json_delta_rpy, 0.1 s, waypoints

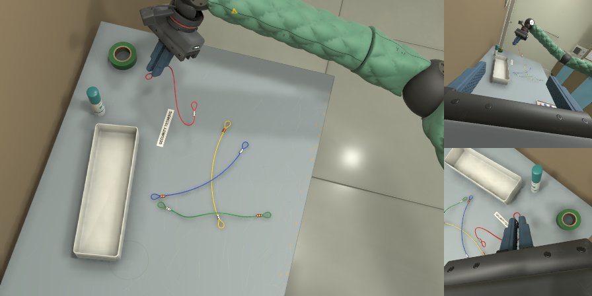R 893 -615 991, 34 49 -80, 82 -57 0, 5. L 893 9 1098, -1 -100 -7, -99 0 14, 110. Camera 600 14 2251, 9 -37 -93, -97 -26 1

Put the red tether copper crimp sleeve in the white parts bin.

{"right": {"position": {"x": 8.3, "y": 24.3, "z": 0.6}, "rotation": {"roll": -0.4, "pitch": 0.2, "yaw": -4.0}, "grip": 0.00}, "left": {"position": {"x": 0.1, "y": -0.6, "z": 0.0}, "rotation": {"roll": -0.1, "pitch": -0.1, "yaw": 0.0}}}
